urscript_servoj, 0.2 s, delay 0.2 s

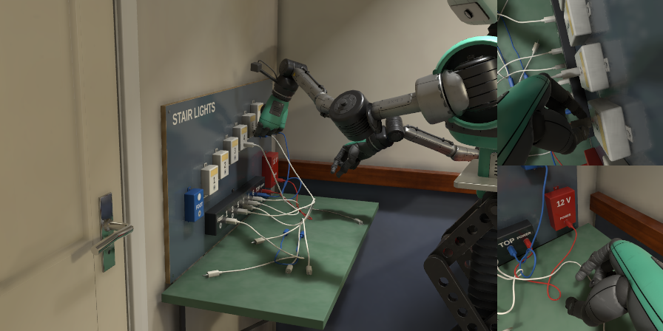R joints -1 27 -25 128 -10 -74 94, 452 -143 960, 43 41 -80, 70 -71 1, 14, tips 15 27 124, 16 68 125, 6 43 74, -10 40 66, -22 39 60. L joints 69 -2 -47 57 28 -91 162, 663 -16 1087, 64 -48 -60, 15 -69 71, 0, tips 11 -38 123, 16 -59 126, 7 -45 63, -11 -43 56, -22 -41 51. Torso joints 355. Base. Camera -159 1525 1389, 47 -85 -23, -87 -48 1
servoj([-0.0090, 0.4785, -0.4408, 2.2297, -0.1696, -1.2946, 1.6479]) # right
rq_move(218) # right
set_thumb([0.015, 0.027, 0.124]) # right
set_index([0.016, 0.068, 0.125]) # right
set_middle([0.006, 0.043, 0.074]) # right
set_ring([-0.010, 0.040, 0.066]) # right
set_little([-0.022, 0.039, 0.060]) # right
servoj([1.2091, -0.0271, -0.8228, 0.9917, 0.4829, -1.5901, 2.8226]) # left
rq_move(255) # left
set_thumb([0.011, -0.038, 0.123]) # left
set_index([0.016, -0.059, 0.126]) # left
set_middle([0.007, -0.045, 0.063]) # left
set_ring([-0.011, -0.043, 0.056]) # left
set_little([-0.022, -0.041, 0.051]) # left
set_torso([0.355])
set_base([0.000, 0.000, 0.0000])

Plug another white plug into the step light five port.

servoj([-0.0109, 0.4795, -0.4403, 2.2322, -0.1702, -1.2946, 1.6484]) # right
set_index([0.015, 0.068, 0.125]) # right
set_middle([0.006, 0.043, 0.075]) # right
set_little([-0.021, 0.039, 0.060]) # right
servoj([1.1822, -0.0085, -0.8247, 1.0590, 0.4711, -1.6107, 2.8435]) # left
rq_move(247) # left
set_thumb([0.012, -0.035, 0.123]) # left
set_index([0.015, -0.061, 0.126]) # left
set_middle([0.007, -0.045, 0.064]) # left
set_little([-0.022, -0.041, 0.052]) # left
set_base([0.000, 0.000, -0.0001])
